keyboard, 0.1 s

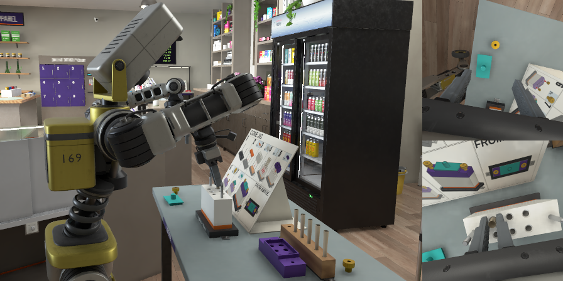R 25 344 1289, 28 96 6, 24 -1 -97, 14. L -132 256 1562, 0 100 0, 97 0 24, 72. Base. Camera 479, 0 16 99, 100 -1 0

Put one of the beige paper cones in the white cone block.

R> z12
